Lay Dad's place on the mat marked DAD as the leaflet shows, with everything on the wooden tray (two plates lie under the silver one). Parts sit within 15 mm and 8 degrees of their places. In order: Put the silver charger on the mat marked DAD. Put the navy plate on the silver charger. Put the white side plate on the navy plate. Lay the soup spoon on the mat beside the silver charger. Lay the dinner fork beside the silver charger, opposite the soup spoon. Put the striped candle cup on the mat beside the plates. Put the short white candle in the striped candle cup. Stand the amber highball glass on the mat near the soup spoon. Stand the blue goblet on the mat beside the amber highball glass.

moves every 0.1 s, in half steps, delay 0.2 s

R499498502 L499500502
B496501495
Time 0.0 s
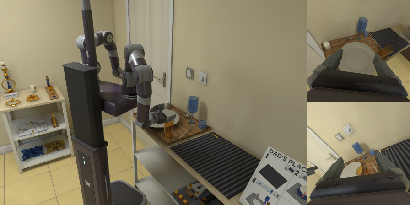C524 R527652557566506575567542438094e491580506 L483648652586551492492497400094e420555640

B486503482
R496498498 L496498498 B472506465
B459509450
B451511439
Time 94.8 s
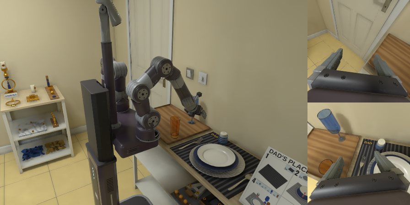C524 R571666567538570561585500448092e513571509 L438685673538551577590497457094e428591609

R413528551498470502500
R405530555500466502500
R411530549500468502500
R426524542500472502500
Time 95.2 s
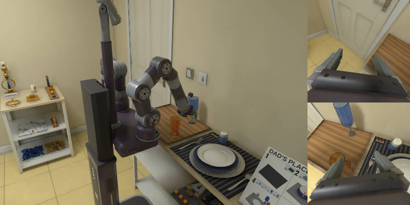C524 R555671576526571565593500464092e512573513 L438685673538551577590497457094e427591609

R444516531500480502500
R461512520500486502500
R479506509500492500500
hold
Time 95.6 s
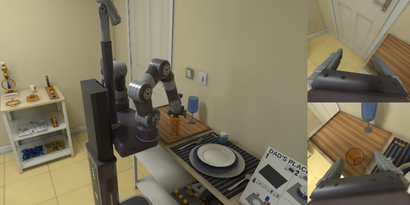C524 R541676585514572568598500480092e511575517 L438685673538551577590497457094e427591609

hold
hold
hold
R504518508e515510521
R507538518e526522539
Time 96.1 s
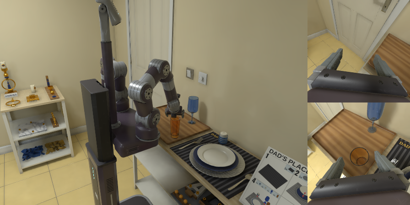C524 R539677585512572568598500483092e511575517 L438685673538551577590497457094e427591610

R509556525e533538554
R507562526e529548550 Le500500500
R505558522
R503548518
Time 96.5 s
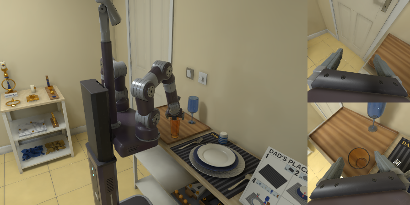C524 R540685589512572568598500483092e517582527 L438685673538551577590497457094e427591609

R501536512
R502526508
R502514504
hold
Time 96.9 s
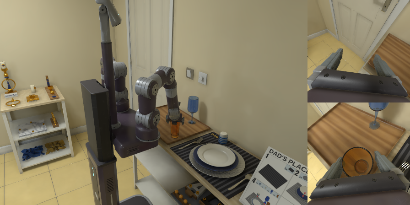C524 R541695593512572568598500483092e520590532 L438685673538551577590497457094e427591610

hold
R500498496500500500460
R500498496500500500460
R500500498500500500460
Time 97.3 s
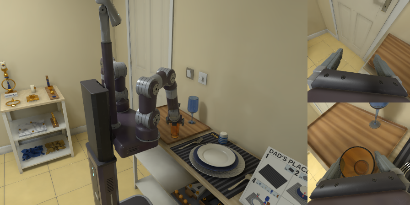C524 R541696594512572568598500483092e520590532 L438685673538551577590497457094e427591610

R500500498500500500490
R500500498500500502490
R500500498500500502490
R500500498
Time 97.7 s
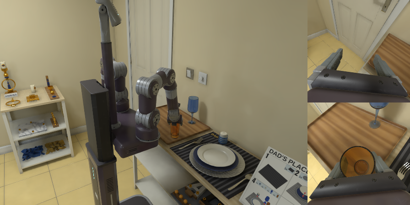C524 R541696594512572568598500483073e520590532 L438685673538551577590497457094e427591610

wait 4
R500478498
R504456496
R517432491502504500500
R529426476502510500500
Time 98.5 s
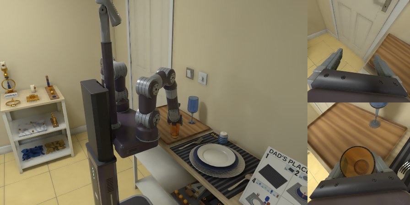C524 R541694594512572568598500483073e519587530 L438685673538551577590497457094e427591610

R555442455502518500500
R582466436500526498500e516472465
R600484423500532498500e530484470
R609494416500534500500e538492472 Le498498502
